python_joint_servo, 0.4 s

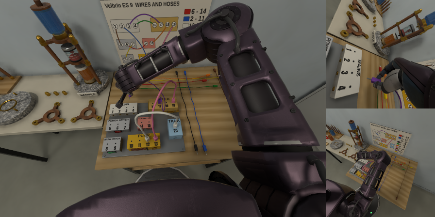R joints 105 4 -118 103 52 -54 65, 489 116 95, 24 -22 -95, 66 75 0, 1, tips 14 30 104, 15 49 105, 6 38 53, -9 36 47, -18 35 42. Torso joints 589. Base. Head -5 57. Camera 121 -7 517, 54 -4 -84, -8 -100 0
arm.servo_j([1.838, 0.069, -2.058, 1.802, 0.906, -0.950, 1.134])
arm.gripper.move(0.001)
arm.move_thumb(0.014, 0.030, 0.104)
arm.move_index(0.015, 0.049, 0.105)
arm.move_middle(0.006, 0.038, 0.053)
arm.move_ring(-0.009, 0.036, 0.047)
arm.move_little(-0.018, 0.035, 0.042)
torso.move(0.589)
base.move(0.000, 0.000, 0.000)
head.move(-0.084, 0.999)

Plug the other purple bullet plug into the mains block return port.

arm.servo_j([1.839, -0.033, -2.067, 1.910, 0.722, -1.160, 1.114])
arm.gripper.move(0.000)
arm.move_thumb(0.016, 0.045, 0.099)
arm.move_index(0.016, 0.034, 0.099)
torso.move(0.590)
head.move(-0.086, 0.999)
